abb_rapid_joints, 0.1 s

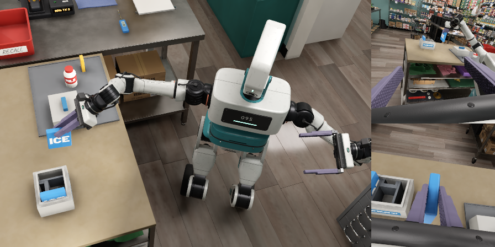R joints 84 85 -45 94 -137 99 48, 427 -710 217, 39 -69 -60, -87 -49 0, 22. L joints 23 64 27 118 -39 77 -6, 332 219 277, 22 -97 -13, -90 -25 35, 128. Torso joints 240. Base. Camera 1237 -182 1471, -61 -4 -79, -19 98 10
T_ROB_R: MoveAbsJ [84.3,85.0,-45.4,93.7,-137.0,99.4,47.7], vmax, fine, tool0;
T_ROB_R: g_MoveTo 21.6;
T_ROB_L: MoveAbsJ [23.0,63.7,27.4,117.9,-39.2,76.6,-5.5], vmax, fine, tool0;
T_ROB_L: g_MoveTo 128.0;
Set_torso [239.9];
Set_base [0.0,0.0,0.0];

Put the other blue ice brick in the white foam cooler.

T_ROB_R: MoveAbsJ [89.5,76.3,-51.8,85.6,-143.2,96.9,47.9], vmax, fine, tool0;
T_ROB_R: g_MoveTo 0.4;
T_ROB_L: MoveAbsJ [22.6,63.7,27.5,118.0,-39.1,76.6,-5.7], vmax, fine, tool0;
Set_torso [240.9];
